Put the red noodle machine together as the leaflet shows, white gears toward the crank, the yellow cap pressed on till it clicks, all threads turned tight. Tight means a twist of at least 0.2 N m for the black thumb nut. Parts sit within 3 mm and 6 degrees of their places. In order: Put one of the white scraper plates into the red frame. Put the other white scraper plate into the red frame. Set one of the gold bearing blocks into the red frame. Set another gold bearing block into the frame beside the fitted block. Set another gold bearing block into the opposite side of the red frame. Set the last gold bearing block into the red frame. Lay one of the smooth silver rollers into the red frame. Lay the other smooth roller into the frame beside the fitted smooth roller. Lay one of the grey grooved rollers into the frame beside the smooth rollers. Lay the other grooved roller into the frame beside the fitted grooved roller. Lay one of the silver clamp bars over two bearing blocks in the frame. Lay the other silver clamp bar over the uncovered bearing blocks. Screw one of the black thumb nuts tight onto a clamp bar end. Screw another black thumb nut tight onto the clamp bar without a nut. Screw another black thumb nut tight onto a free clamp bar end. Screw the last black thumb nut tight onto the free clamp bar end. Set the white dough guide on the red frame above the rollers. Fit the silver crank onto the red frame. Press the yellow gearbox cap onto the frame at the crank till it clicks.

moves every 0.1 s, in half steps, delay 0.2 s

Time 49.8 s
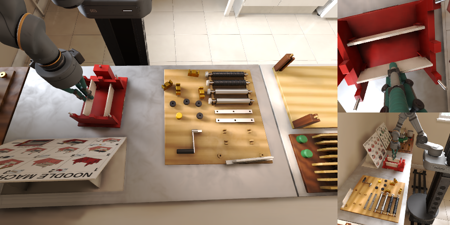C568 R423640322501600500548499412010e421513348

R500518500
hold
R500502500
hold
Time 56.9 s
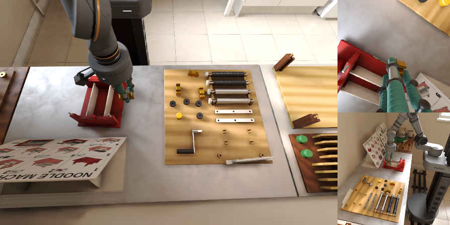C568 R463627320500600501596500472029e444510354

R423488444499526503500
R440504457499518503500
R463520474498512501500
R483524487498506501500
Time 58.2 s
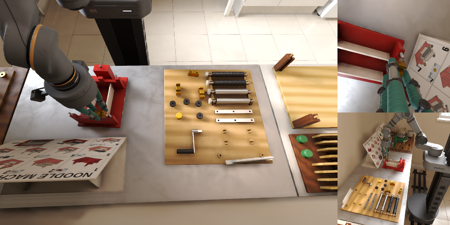C568 R441629303498600500585501447029e432515344

R500526500
R500526500
R500522500
R500516500
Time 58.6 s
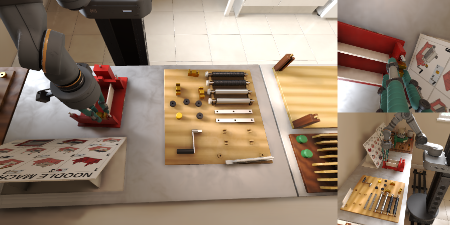C568 R441634303497600498585501447030e433516342

hold
R500502500
hold
hold
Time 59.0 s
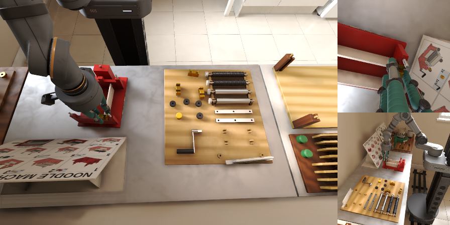C568 R441637303497600498585501447030e434518340

R500500500500500500510
R500500500500500500507
hold
hold
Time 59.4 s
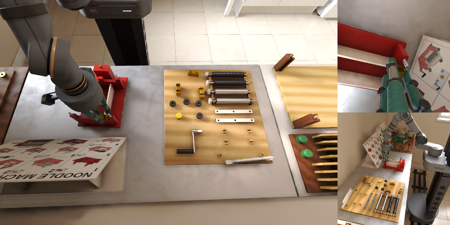C568 R441637303497600498585501447032e434518340

R500488500
R501468502
R509448504500502500504
R520436509500504500500
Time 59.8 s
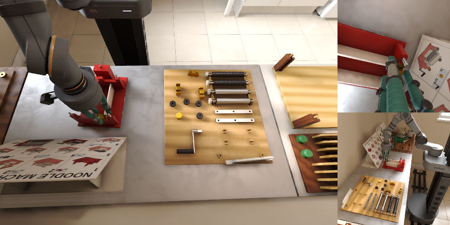C568 R441635303497600498585501447037e434518341

R538442519500506500505
R561460530502510499500
R576478540502514499500
R586490543502516499500
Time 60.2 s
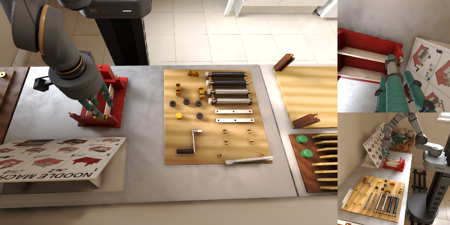C568 R447623306498600497583500444043e435511349

R589496546502518499500
R588498547502518499500
R589500546502516499500
R591500548502516499500
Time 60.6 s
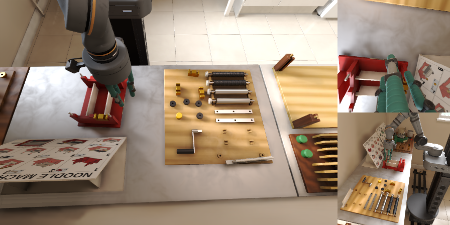C568 R466621316498600498575500434043e445509355

R591500548501518497500
R591500548501518497500
R588502547501516497500
R587506545502516499500
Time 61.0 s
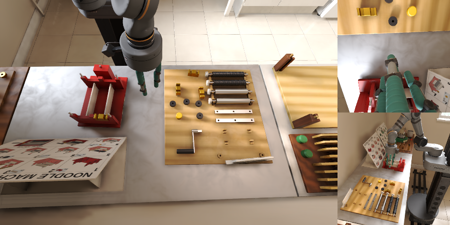C568 R486621326499600499565500424043e456508360

R580516542502514499500
R573530537501514497500
R557548528501510497500
R537566517501506497500
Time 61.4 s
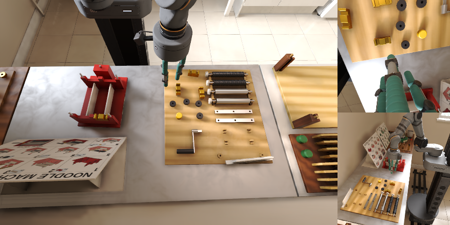C568 R504623336499600499556500417043e469510363

R517562508
R505540504499502498500
R500516500
hold
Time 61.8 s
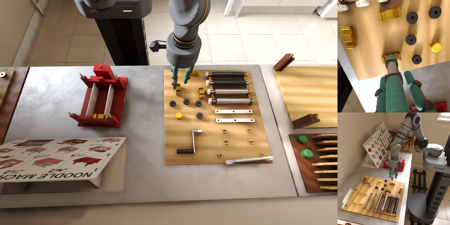C568 R511636339499600500552500415043e481516361

R497500499
hold
hold
R501522502
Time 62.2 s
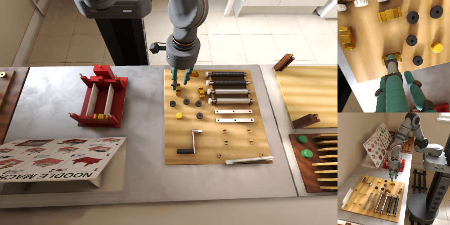C568 R511637340500600499552499414043e482517360

R499546503500502500500
R498554501
R500548500
R500534500
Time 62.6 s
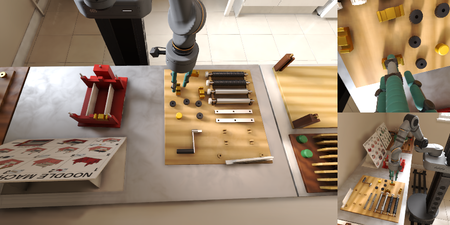C568 R511643340500600499551500414043e484519359

R494530501501500502478
R489528502
hold
hold
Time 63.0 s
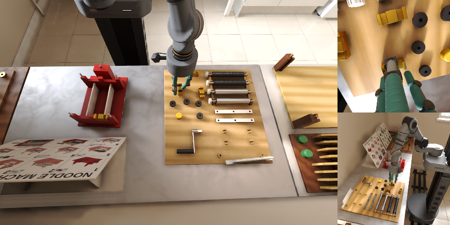C568 R512648340502600499551498414040e487523356

hold
hold
hold
R490506499500500504496
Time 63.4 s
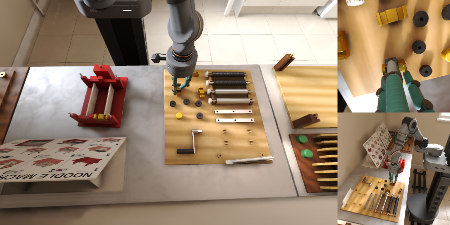C568 R512649340501600499551499414037e487524356

R490494499
R493478500
R498460501498500501503
R501448502
